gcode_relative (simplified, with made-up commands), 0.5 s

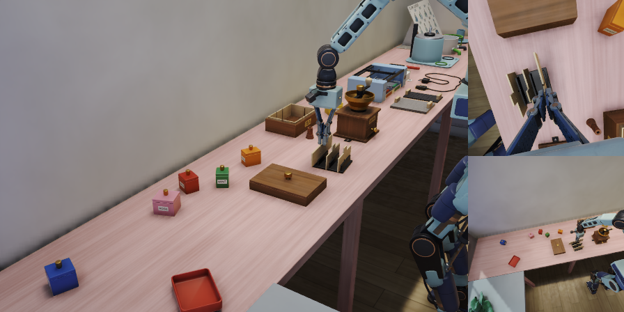R 461 306 857, 0 0 -100, 100 3 0, 3. Base. Camera -99 1704 1504, 50 -75 -43, -84 -54 -3

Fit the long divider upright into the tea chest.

G91 G1 X21.1 Y-21.9 Z51.6 A-0.1 B-0.2 C16.3 S0.1
